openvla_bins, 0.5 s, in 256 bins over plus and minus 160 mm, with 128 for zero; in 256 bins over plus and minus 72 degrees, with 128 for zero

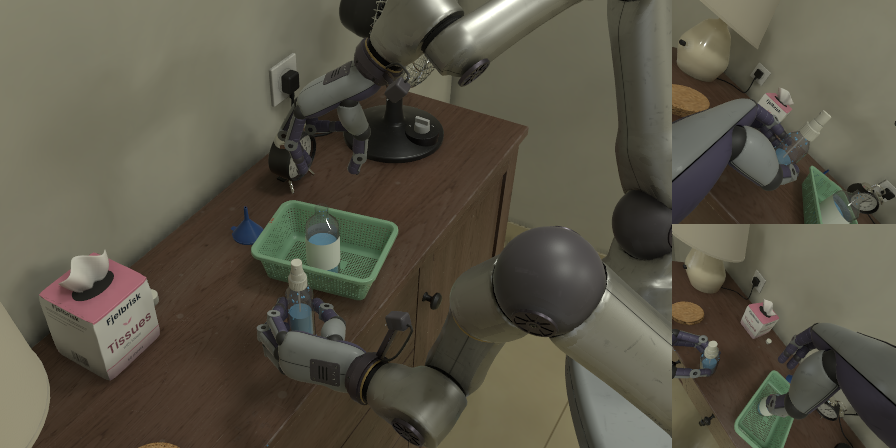R -10 -84 1102, 3 77 63, -99 -9 15, 53, tips 17 17 137, 26 86 138, 6 86 138, -11 31 88. L -51 117 1109, -18 -44 88, 98 -9 15, 31, tips 17 -26 137, 24 -73 138, 5 -74 138, -14 -73 134. Camera 933, -2 -77 -63

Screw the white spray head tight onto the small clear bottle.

128 128 128 128 128 128 128 128 128 128 128 128 128 128 128 128 128 128 128 133 132 143 126 85 94 39 128 128 128 128 128 128 128 128 128 128 128 128
